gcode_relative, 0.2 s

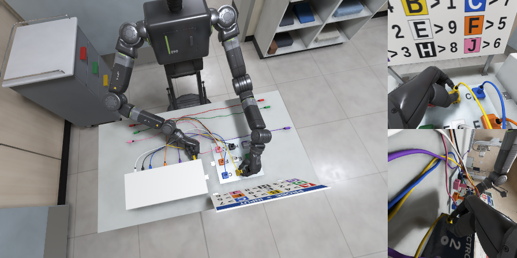R 561 -46 45, 84 0 -54, 0 100 0, 2, tips 14 33 125, 16 55 127, 7 45 63, -10 43 56, -22 42 51. L 690 177 66, 9 -54 -84, -98 -17 0, 1, tips 15 -36 124, 16 -60 125, 6 -45 62, -11 -43 56, -22 -42 51. Base. Camera 770 -48 1003, -36 3 -93, 19 98 -5

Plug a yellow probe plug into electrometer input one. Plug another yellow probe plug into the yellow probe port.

T1 G91 G1 X0.0 Y0.0 Z0.0 A0.0 B0.0 C0.0 S0.0
T2 G91 G1 X0.0 Y0.0 Z0.0 A0.0 B0.0 C0.0 S0.4
T2 M100 (thumb) 0.2 -3.9 -2.2
T2 M100 (index) 0.5 2.7 -1.4
